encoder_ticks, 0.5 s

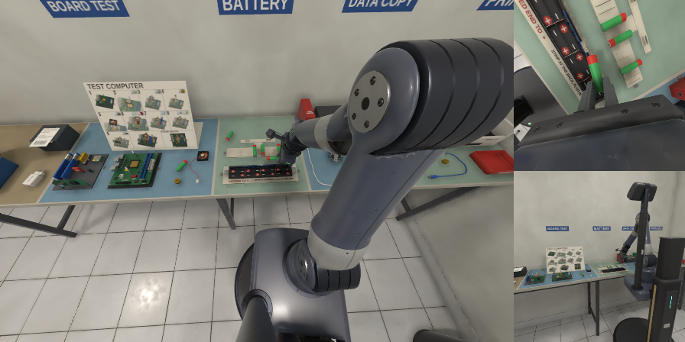R joints -10 23 113 22 27 -97, 443 106 899, 28 22 -93, 96 -4 28, 17. Torso joints 469. Base. Head 5 58. Camera 9 160 1480, 53 5 -85, 9 -100 0
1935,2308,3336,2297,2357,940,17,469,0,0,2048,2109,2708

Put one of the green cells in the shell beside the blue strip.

1914,2380,3358,2458,2287,644,12,469,0,0,2048,2109,2708
